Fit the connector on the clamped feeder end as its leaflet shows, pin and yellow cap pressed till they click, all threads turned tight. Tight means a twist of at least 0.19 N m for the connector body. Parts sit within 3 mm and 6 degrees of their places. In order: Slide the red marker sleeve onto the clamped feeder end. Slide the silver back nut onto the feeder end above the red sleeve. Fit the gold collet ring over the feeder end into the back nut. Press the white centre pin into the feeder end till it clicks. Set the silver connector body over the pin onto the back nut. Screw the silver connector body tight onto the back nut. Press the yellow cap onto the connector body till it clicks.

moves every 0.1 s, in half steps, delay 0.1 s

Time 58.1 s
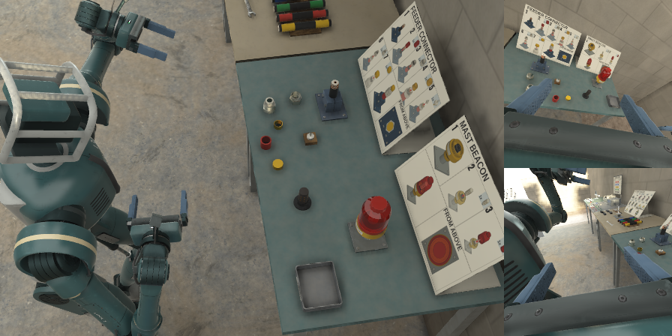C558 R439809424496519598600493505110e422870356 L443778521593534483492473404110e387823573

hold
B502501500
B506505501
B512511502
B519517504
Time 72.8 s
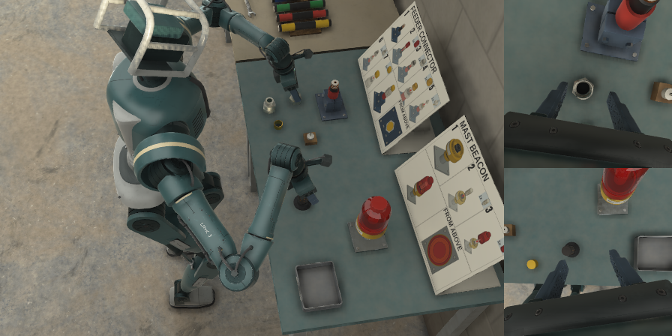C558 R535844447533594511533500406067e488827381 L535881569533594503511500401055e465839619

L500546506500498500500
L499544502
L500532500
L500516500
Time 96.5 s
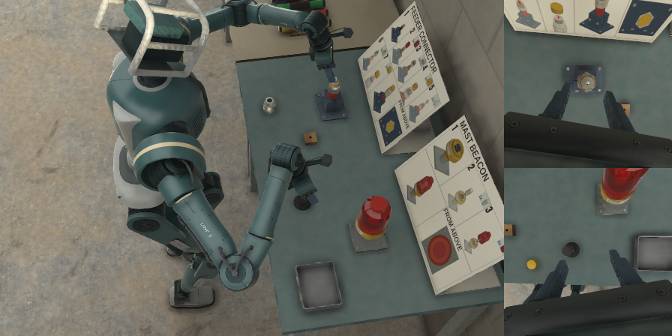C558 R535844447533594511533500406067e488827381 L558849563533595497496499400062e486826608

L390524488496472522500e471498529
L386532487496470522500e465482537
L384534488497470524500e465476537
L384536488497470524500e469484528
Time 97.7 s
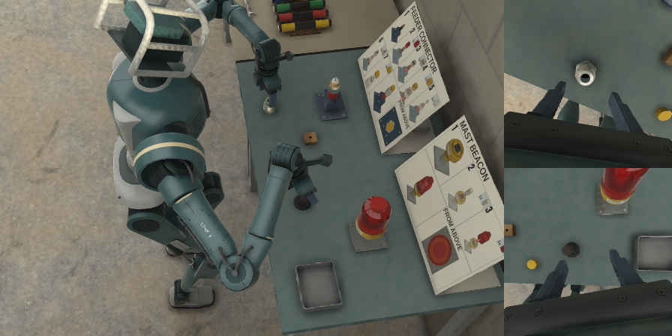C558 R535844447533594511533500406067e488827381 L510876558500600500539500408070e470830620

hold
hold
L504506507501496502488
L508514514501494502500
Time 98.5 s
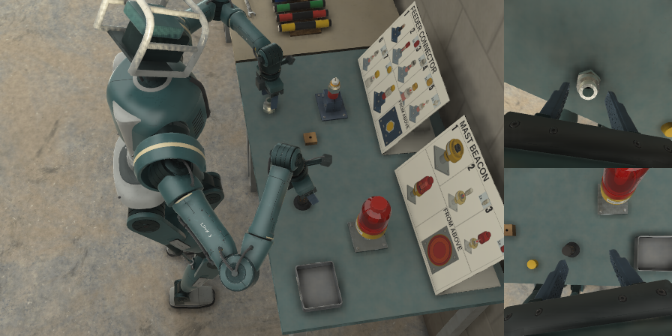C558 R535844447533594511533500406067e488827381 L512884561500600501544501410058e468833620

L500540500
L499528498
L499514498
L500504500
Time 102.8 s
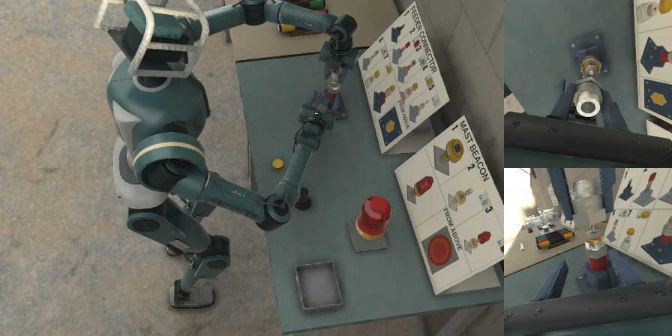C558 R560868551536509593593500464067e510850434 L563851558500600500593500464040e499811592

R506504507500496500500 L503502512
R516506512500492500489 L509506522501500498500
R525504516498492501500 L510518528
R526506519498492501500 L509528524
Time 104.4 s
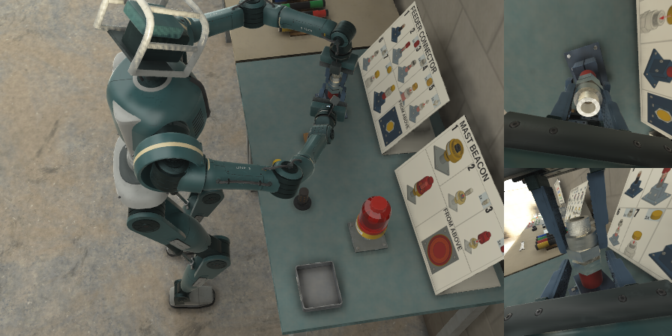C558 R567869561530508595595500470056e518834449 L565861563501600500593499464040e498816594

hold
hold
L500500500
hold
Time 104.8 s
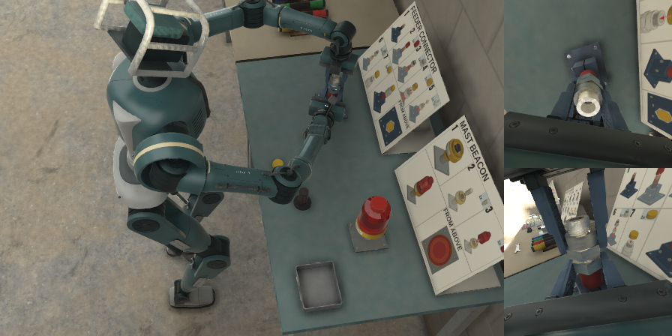C558 R567869561534509594594501466038e517837448 L565861563501600500593499464040e498816594

hold
L500500500500542500500
L500500500500586500500
L500500500500604500500
L500500500500606500500
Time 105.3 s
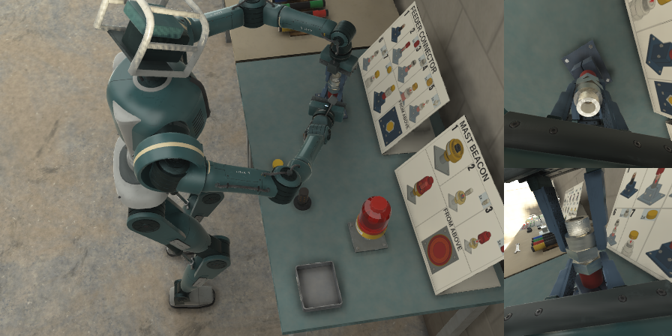C558 R567869561534509594594501466038e517837448 L565861563501600500572500430040e498815594

L502500499500606500500
L502500499500606500500
L502500499500606500500
L502500499500604500500
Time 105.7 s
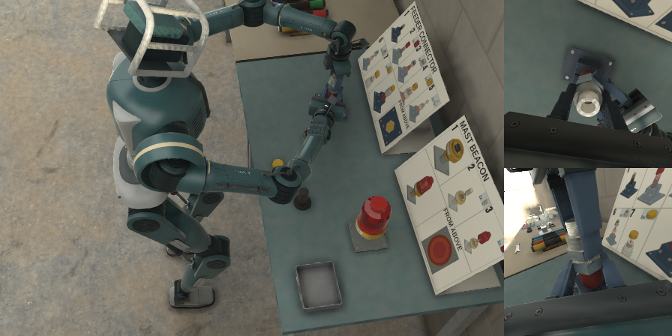C558 R567869561534509594594501466038e517837448 L565862563500600500493500400040e498814594

L502502499500604500500
L502502499499606498500
L500502500499606498500
L501502498500606500500
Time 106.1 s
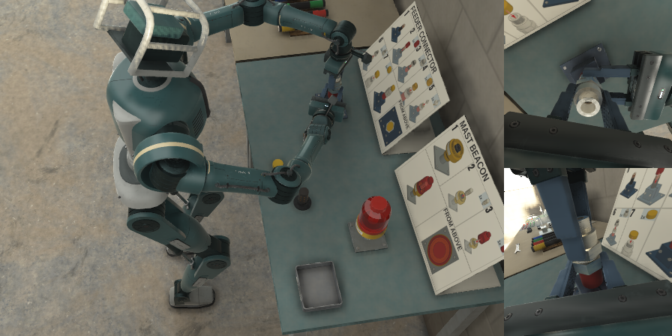C558 R567869561534509594594500466038e517837448 L565862564501600500425500433040e498814595

L501500498500606500500
L501500498500606500500
L499500498500606500500
L499500498500606500500
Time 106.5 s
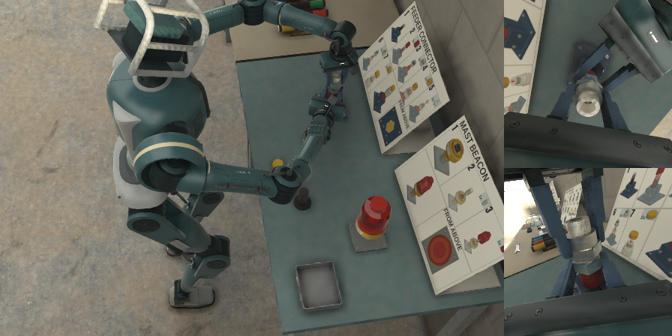C558 R567869561534509594594501466038e517837448 L565862564500600500400500495040e498813594

L499502498500606500500
L499502498500604500500
L499502498500604500500
L499502498500606500500
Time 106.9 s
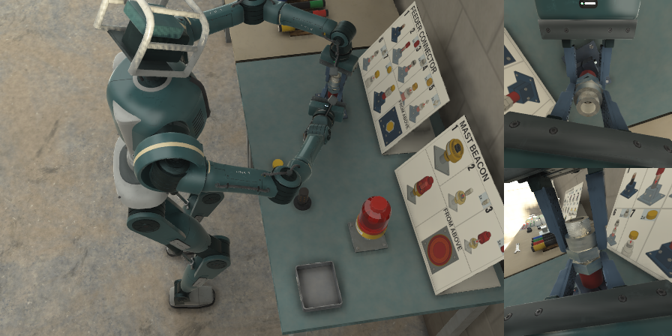C558 R567869561534509594594500466038e517837448 L565862564501600500425500566040e498812595

L499502498500606500500
L499502498500606500500
L499502498500606500500
L499502498500598500500
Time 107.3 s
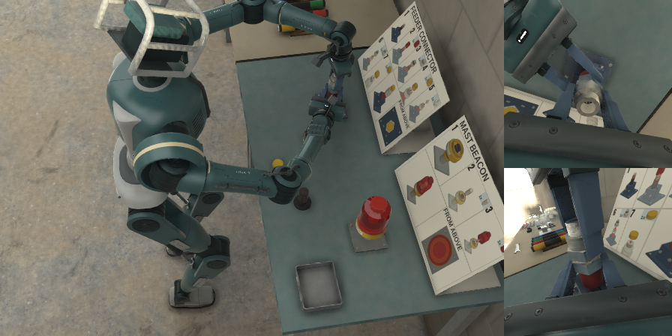C558 R567869561534509594594500466038e517837448 L566862563501600500492500600040e498812595

L499502498500562500500
L499502498500524500500
hold
hold
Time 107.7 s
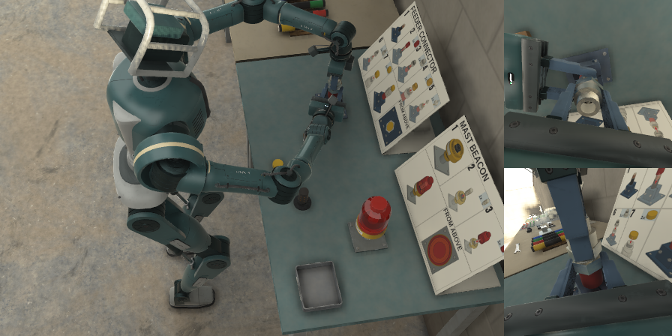C558 R567869561534509594594500466038e517837448 L565862563501600500530499596040e498811595

L500500500500500500500
hold
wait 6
L500500500500500500513
L500500500500498500500
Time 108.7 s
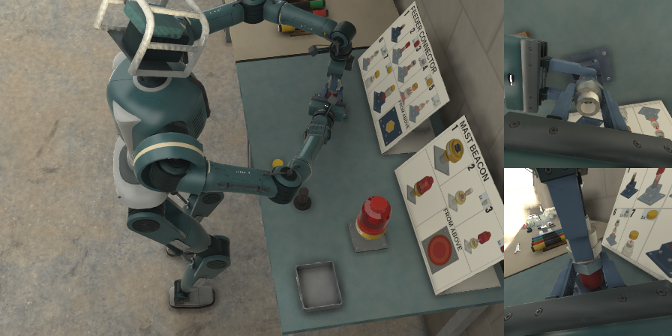C558 R567869561533509594594501466038e517837448 L566862563501600500530499595044e498811595

L498500499500490500500
L498500499500452500500
L500498500500412500500
L500498500499390498500
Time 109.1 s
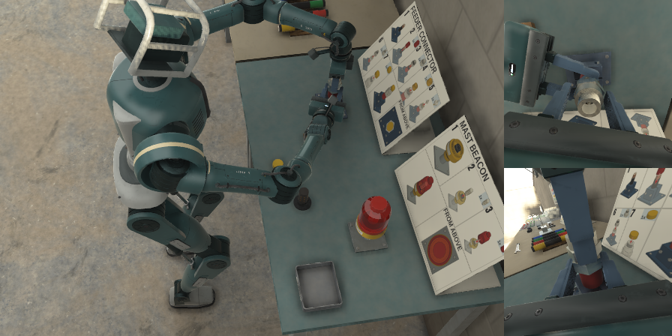C558 R567869561534509594594501466038e517837448 L565862563501600500486500599053e498812594

L500496500499386498500
L499496502498386501500
L500496500498388501500
L500498500500386500500
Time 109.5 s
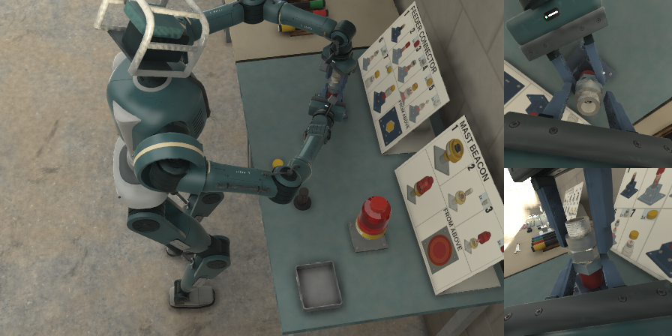C558 R567869561534509594594501466038e517837448 L565861563501600500424501565053e498812595

L500496500500386500500
L500496500500386500500
L500496500500386500500
L500496500500388500500
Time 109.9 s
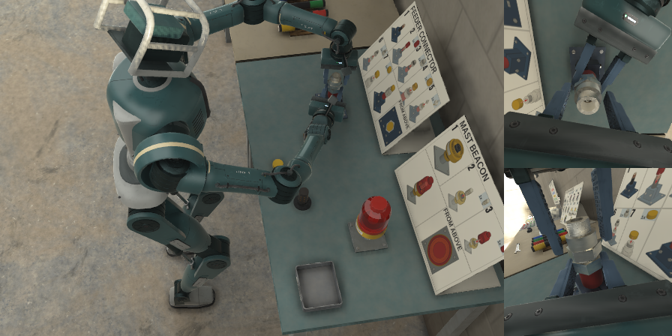C558 R567869561534509594594501466038e517837448 L565860563500600500401500486053e498812594

L500496500499388498500
L498496501500386500500
L498496501500386500500
L500498500500386500500
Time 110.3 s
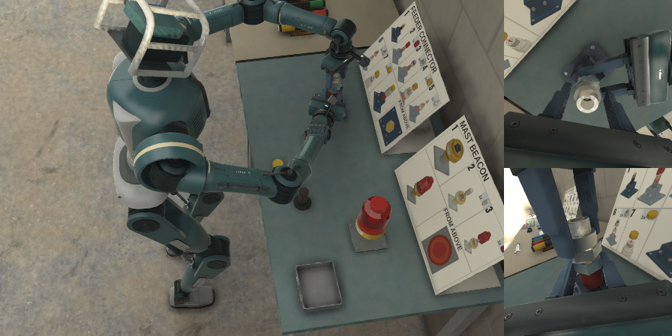C558 R567869561534509594594501466038e517837448 L565859563501600500443500418053e498813594

L500498500500388500500
L500498500500388500500
L500498500500386500500
L500500500500386500500
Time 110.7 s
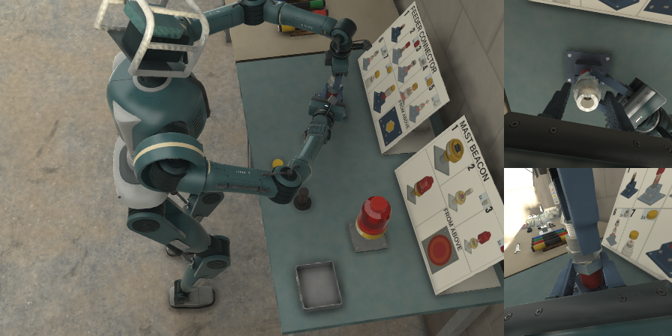C558 R567869561534509594594501466038e517837448 L565859563501600500522500403053e498813594

L500500500500386500500
L500500500500386500500
L498500501500386500500
L498500501500386500500
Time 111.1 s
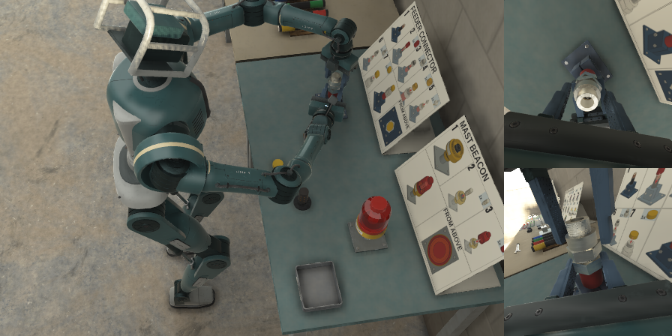C558 R567869561534509594594501466038e517837448 L565859563500600500587500451053e498814594

L500498500500388500500
L500498500500388500500
L500500500500386500500
L500500500500386500500
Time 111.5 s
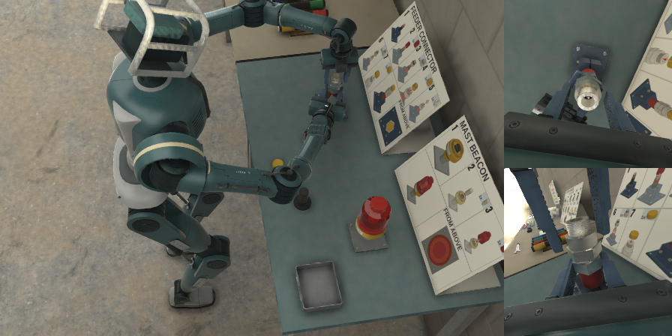C558 R567869561534509594594501466038e517837448 L565859563501600500595499532053e498815594

L500500500500394500500
L500500500500434500500
L498500501500474500500
hold
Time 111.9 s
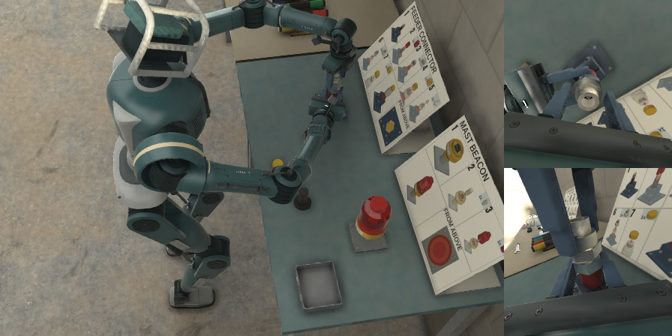C558 R567869561534509594594501466038e517837448 L565859563501600500567500574053e498816593

L500500500500500500475
L500500500
hold
hold
hold
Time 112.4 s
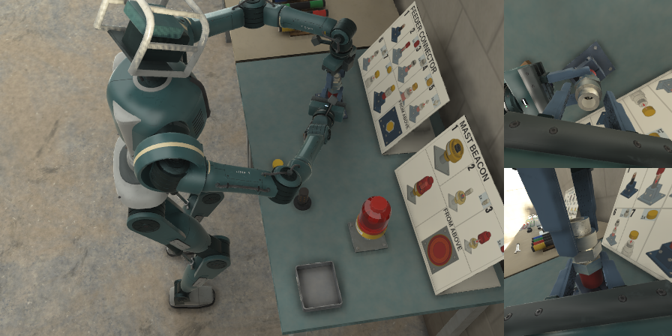C558 R567869561534509594594501466038e517837448 L565859563501600500567500574050e498816594

hold
hold
hold
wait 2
L500500500500548500500
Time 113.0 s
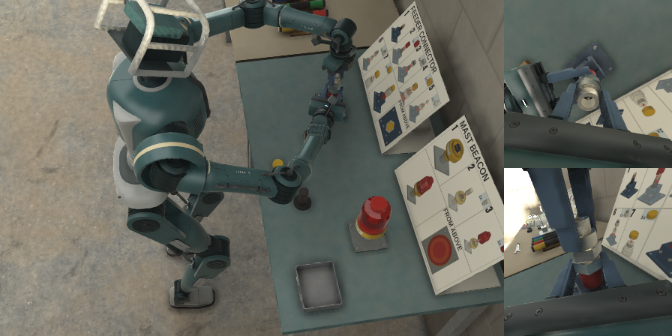C558 R567869561534509594594501466038e517837448 L565859563501600500567499574038e498816594

L500500500500594500500
L500500500500612500500
L500500500500612500500
L500500500500614500500
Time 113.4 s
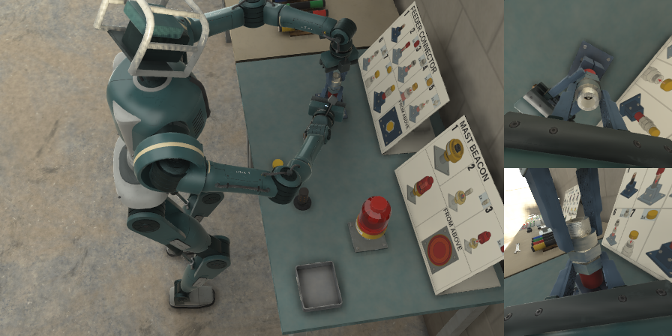C558 R567869561534509594594501466038e517837448 L565859563501600500598499519038e498815594

L500500500500614500500
L500500500500614500500
L500500500500614500500
L500500500500614500500
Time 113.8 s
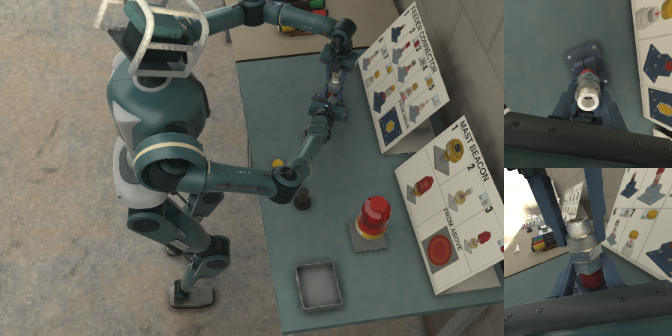C558 R567869561534509594594501466038e517837448 L565859563500600500580500440038e498814594

L500500500500614500500
L502500499500614500500
L502500499500614500500
L502500499500614500500
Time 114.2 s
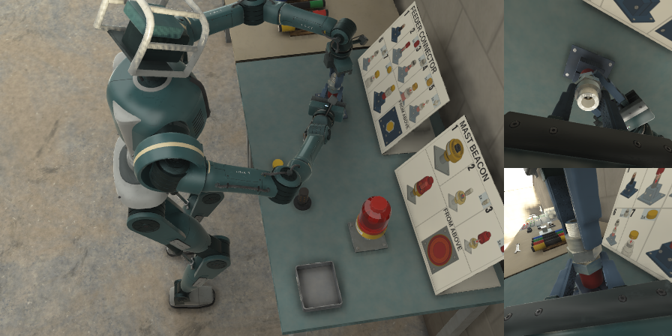C558 R567869561534509594594501466038e517837448 L565859563500600500510500400038e498813594

L501500498499614498500
L501500498499614498500
L501500498500614500500
L501500498500614500500
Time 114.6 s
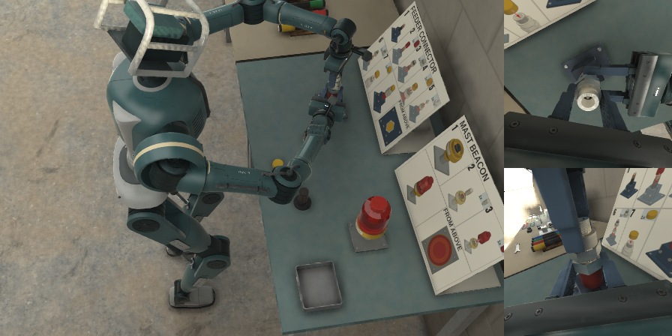C558 R567869561534509594594501466038e517837448 L565859564501600500433501426038e498812594

L501500498500614500500
L499500498500614500500
L499500498500614500500
L499500498500614500500
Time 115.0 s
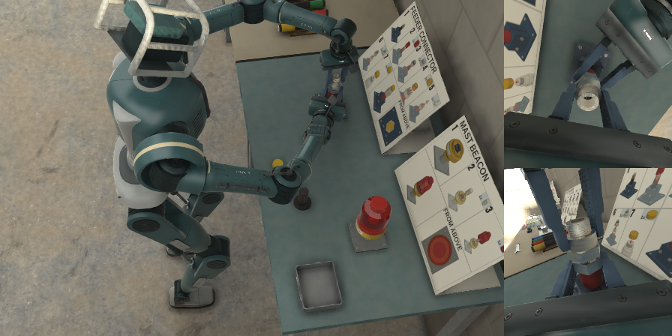C558 R567869561534508594594500466038e517837448 L565859564501600500401501510038e498811595

L499500498500614500500
L499500498500614500500
L499500498500614500500
L499500498500614500500
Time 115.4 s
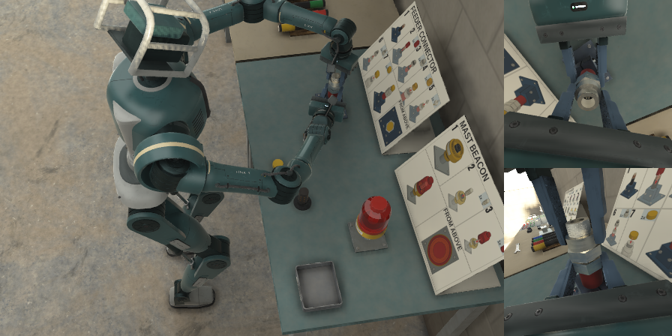C558 R567869561534509594594500466038e517837448 L565859564501600500433501574038e498811595

L499500498500614500500
L499500498501614502500
L498500499501606502500
L498500499500568500500
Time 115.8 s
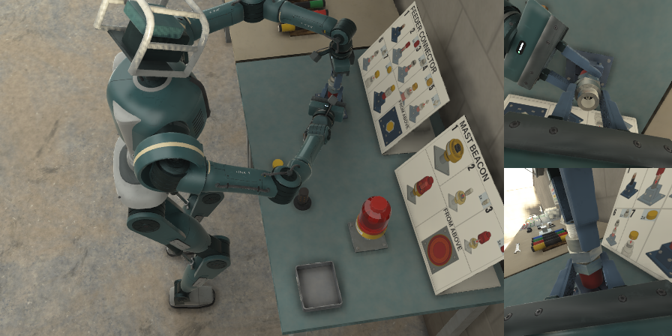C558 R567869561534509594594501466038e517837448 L566859563501600500509500600038e498810595

L498500499500526500500
hold
hold
L498500499500498500510
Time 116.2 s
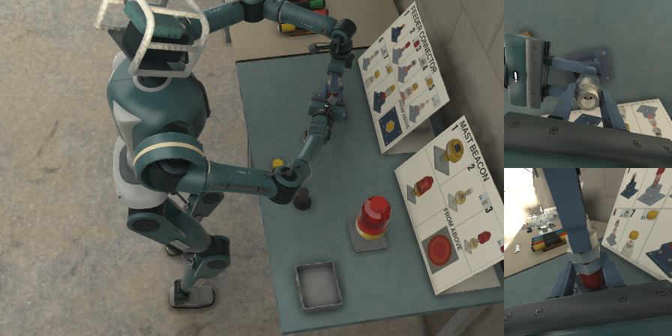C558 R567869561534509594594500466038e517837448 L565859563501600500529499596038e498810595

L498500499500490500509
L500500500500452500500
L501500502500410500500
L501500502500390500500
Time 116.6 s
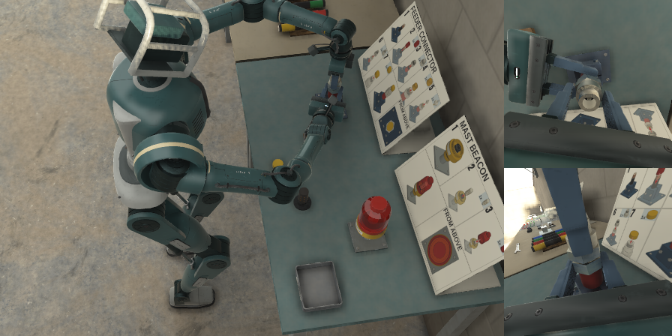C558 R567869561534509594594501466038e517837448 L565859563501600500506500600047e498811595

L500500500500388500500
L500500500500388500500
L500500500499386498500
L500500500499386498500
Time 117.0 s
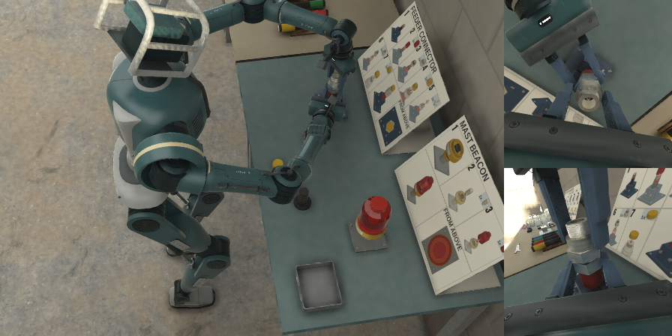C558 R567869561534509594594501466038e517837448 L565859563500600501431500572047e498811594

L498500501498386499500
L498500501498386501500
L500500500500386500500
L500500500500388500500
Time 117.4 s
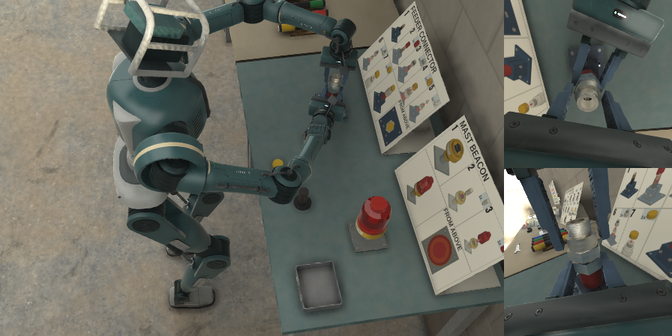C558 R567869561534509594594501466038e517837448 L565859563501600500400501497047e498812594

L500500500500388500500
L500500500500386500500
L500500500500386500500
L500500500500386500500
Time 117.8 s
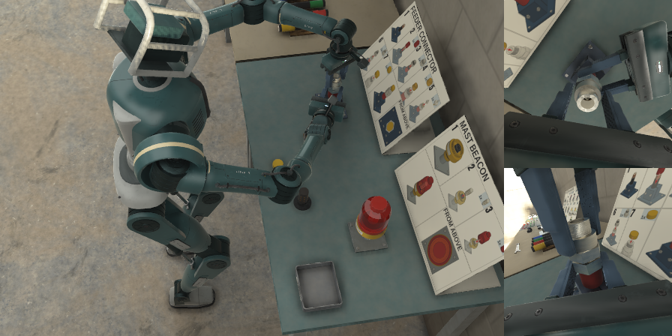C558 R567869561534509594594501466038e517837448 L565860563501600500435500424047e498812594

L500498500500386500500
L500498500499388498500
L498500501499388498500
L498500501500386500500
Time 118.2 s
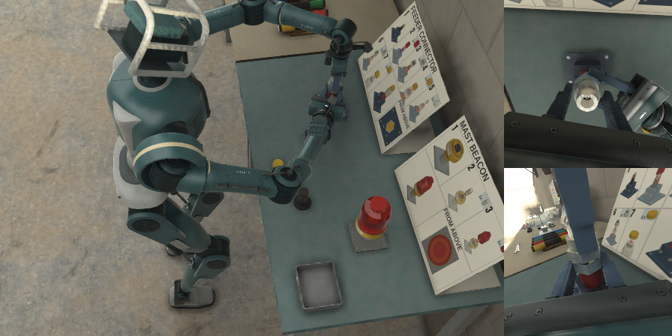C558 R567869561534509594594501466038e517837448 L565859563501600500522500402047e498813595

L500500500500386500500
L500500500500386500500
L500500500500386500500
L500500500500386500500
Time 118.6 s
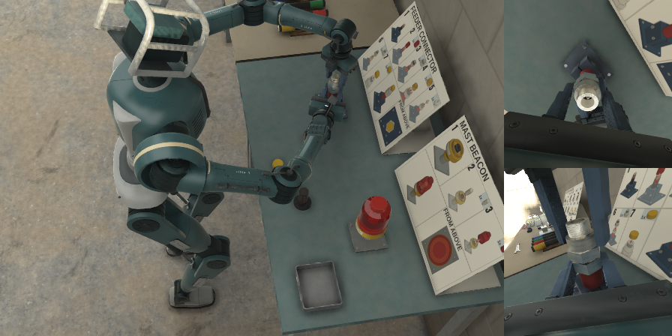C558 R567869561534509594594501466038e517837448 L565859563501600500582499442047e498814594

L500500500500388500500
L500500500500388500500
L500500500498386501500
L500500500498386499500
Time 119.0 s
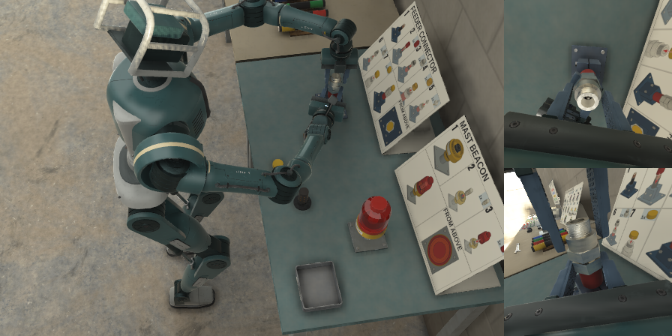C558 R567869561534509594594501466038e517837448 L565859563501600500598499521047e498815594

L498500501500394500500
L498500501500432500500
L500500500
hold
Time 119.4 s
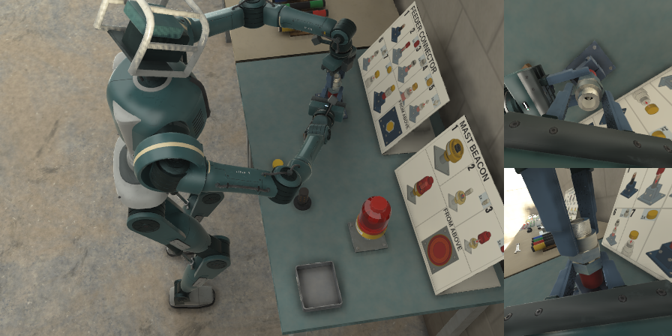C558 R567869561533509594594501466038e517837448 L565860563501600500567500574047e498816594

L500498500500500500481
hold
L500500500
hold
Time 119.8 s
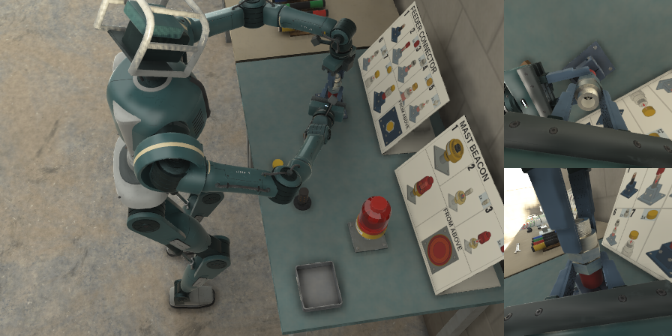C558 R567869561533509594594501466038e517837448 L565859563501600500567499574038e498816594

hold
hold
L500500500500548500500
L500500500500594500500
L500500500500612500500
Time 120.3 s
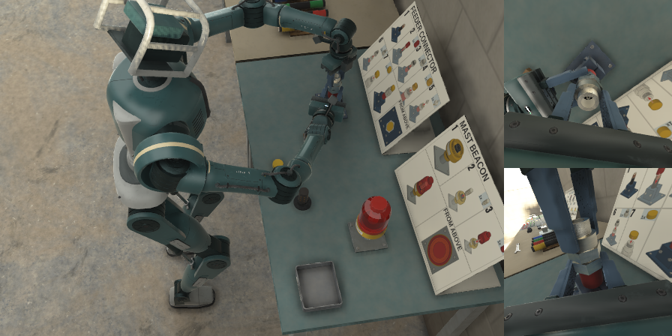C558 R567869561534509594594501466038e517837448 L565859563501600500592499539038e498816594

L500500500500612500500
L500500500502614499500
L500500500502614499500
L500500500500614500500
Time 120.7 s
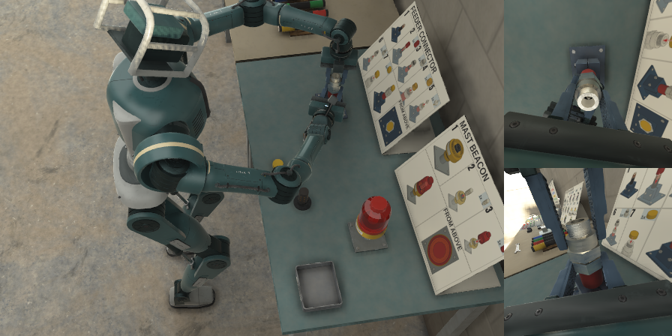C558 R567869561534509594594501466038e517837448 L565859563501600500595500468038e498814594

L500500500500614500500
L500500500500614500500
L500500500500614500500
L502500499500614500500
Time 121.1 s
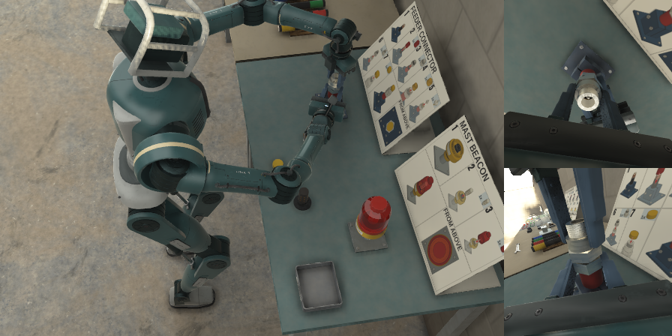C558 R567869561534509594594501466038e517837448 L565859563500600500539500408038e498813594

L502500499500614500500
L501500498500614500500
L501500498499614498500
L501500498499614498500
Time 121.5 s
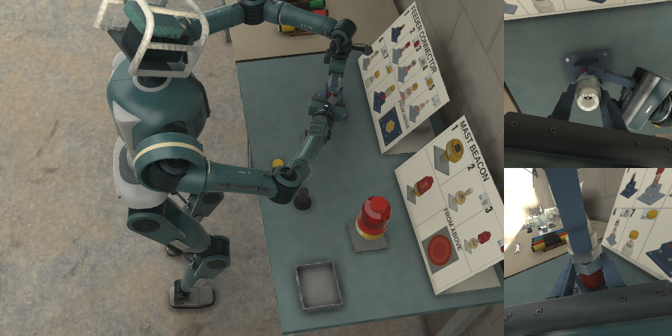C558 R567869561534509594594501466038e517837448 L565859563501600500459500409038e498813594

L501500498500614500500
L501500498500614500500
L501500498500614500500
L499500498500614500500
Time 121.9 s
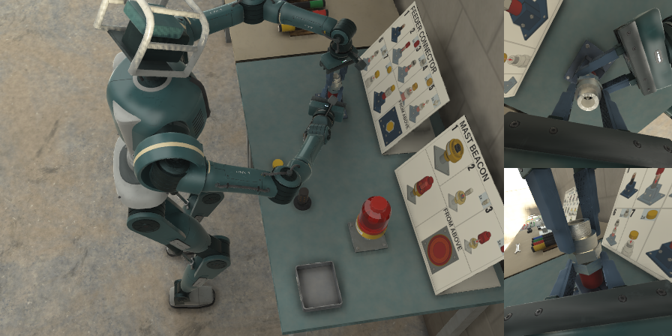C558 R567869561534509594594501466038e517837448 L565860564501600500402501479038e498812595

L499500498500614500500
L499500498500614500500
L499500498500614500500
L499502498500614500500
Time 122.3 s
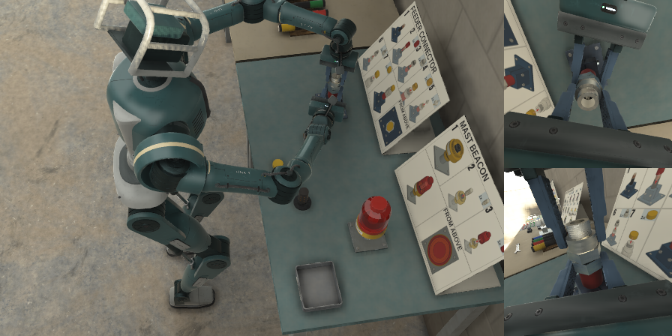C558 R567869561534508594594500466038e517837448 L565860564501600500413501550038e498811595

L499502498500614500500
L499502498500614500500
L499502498500614500500
L499502498501614502500
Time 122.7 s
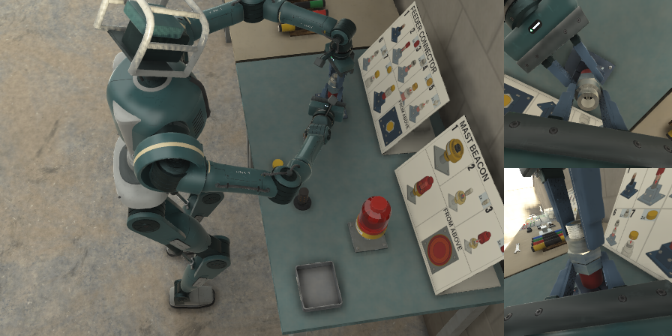C558 R567869561534509594594500466038e517837448 L565860563501600500479500598038e498811595

L499502498501606502500
L498500499500568500500
hold
L499500498500504500500
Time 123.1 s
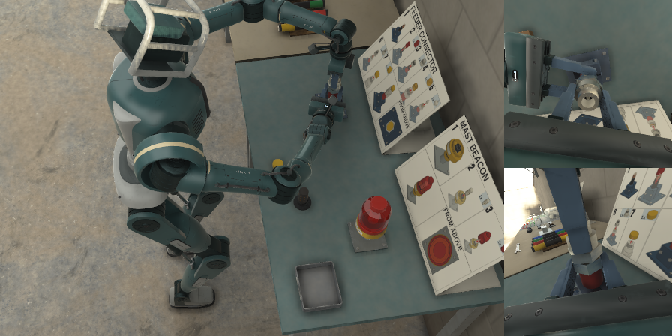C558 R567869561534509594594500466038e517837448 L565860563501600500529500596038e498810595

hold
L499500498500500500510
L498500499500498500509
L498500499500490500500
L501500502500452500500
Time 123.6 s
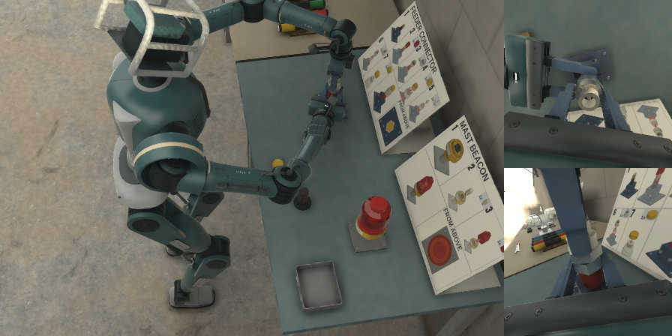C558 R567869561534509594594501466038e517837448 L565860563501600500529500596047e498810595

L501500502500410500500
L500500500500390500500
L500500500500388500500
L500500500499388498500
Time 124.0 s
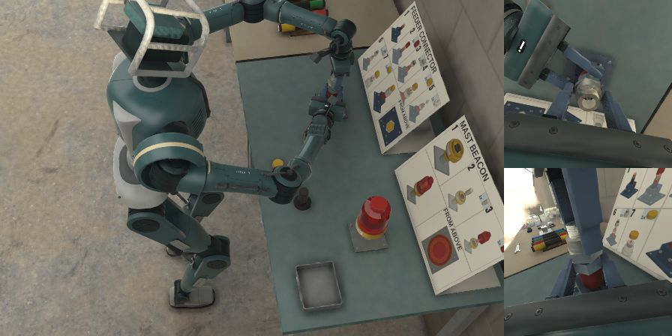C558 R567869561534509594594501466038e517837448 L565860563501600500466500594047e498811594

L500500500499386498500
L498500501498386501500
L498500501498386501500
L500500500500386500500
